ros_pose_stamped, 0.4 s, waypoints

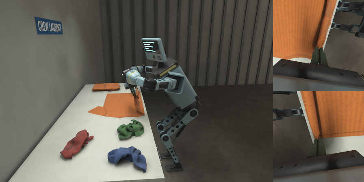R 381 -277 866, -29 0 -96, 96 2 -29, 3. L 429 233 957, -30 0 -95, -95 0 30, 4. Base. Camera 477 1854 1489, -4 -95 -29, -100 5 -2
right_pose: {position: {x: 0.3810, y: -0.2766, z: 0.8661}, orientation: {x: -0.693, y: -0.705, z: 0.104, w: 0.105}}
right_gripper: {position: 0.0035}
left_pose: {position: {x: 0.4285, y: 0.2331, z: 0.9571}, orientation: {x: 0.699, y: -0.699, z: -0.105, w: 0.108}}
left_gripper: {position: 0.0038}
base: {forward: 0.0000, left: 0.0000, turn_left: 0.000}

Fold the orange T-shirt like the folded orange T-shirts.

right_pose: {position: {x: 0.3942, y: -0.2763, z: 0.8579}, orientation: {x: -0.688, y: -0.698, z: 0.141, w: 0.140}}
right_gripper: {position: 0.0054}
left_pose: {position: {x: 0.4699, y: 0.2337, z: 0.9290}, orientation: {x: 0.694, y: -0.691, z: -0.140, w: 0.142}}
left_gripper: {position: 0.0055}
base: {forward: 0.0002, left: 0.0000, turn_left: 0.000}
